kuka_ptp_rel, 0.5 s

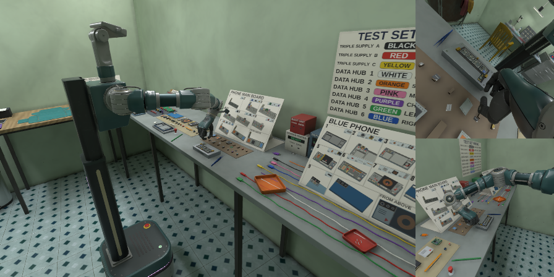R joints 87 26 -108 69 -66 106 32, 505 -146 28, -4 -4 -100, -98 -19 5, 3, tips 17 33 107, 18 60 108, 7 43 74, -10 40 66, -21 39 60. Torso joints 694. Base. Camera -192 -1189 565, 51 76 -39, 82 -58 -5

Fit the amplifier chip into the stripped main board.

PTP_REL {A1 4.86, A2 -6.26, A3 -8.48, A4 4.23, A5 -10.28, A6 -1.20, A7 -23.84}
SET_torso({t1 -1.1})
